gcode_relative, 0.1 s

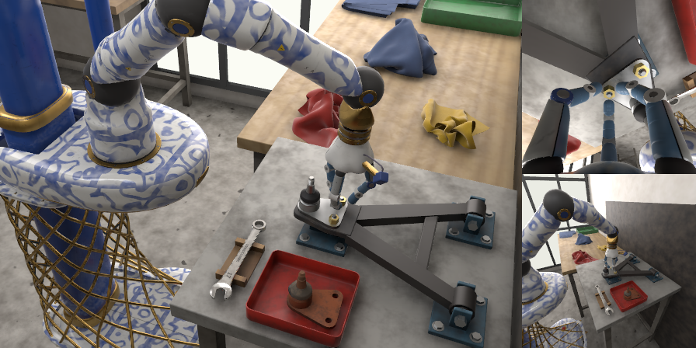R 547 26 75, -4 -1 -100, -93 -36 4, 25, tips 0 -20 147, 18 10 146, -18 10 146. Base. Camera 692 -812 801, -28 73 -62, 93 36 0

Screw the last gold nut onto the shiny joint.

G91 G1 X0.0 Y0.0 Z0.0 A0.0 B0.0 C0.0 S16.5
M100 (thumb) 0.0 3.1 0.0
M100 (index) -1.6 -1.0 0.5
M100 (middle) 2.1 -1.1 -0.1
